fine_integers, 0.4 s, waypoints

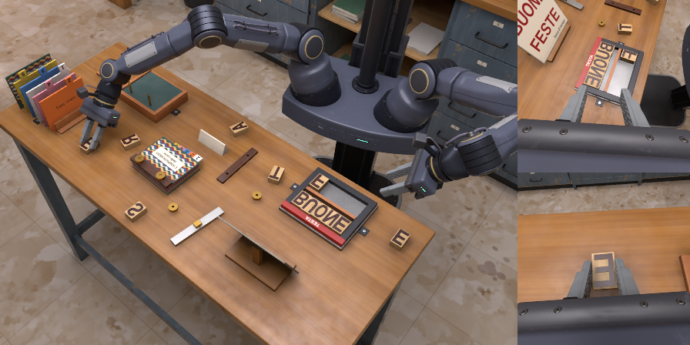R 564 -670 25, 68 -14 -72, -22 -98 -1, 31. L 512 187 217, 0 -66 -75, -100 0 0, 46. Base. Camera 1305 212 1143, -58 -26 -77, -41 91 0
56449,-67038,2536,28310,-3126,11400,3067,51179,18711,21740,17980,-18033,6819,4556,0,0,0

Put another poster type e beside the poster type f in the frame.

55387,-60529,10806,28257,-3254,11386,2255,51184,18712,21738,17974,-18026,6827,4556,21,5,4
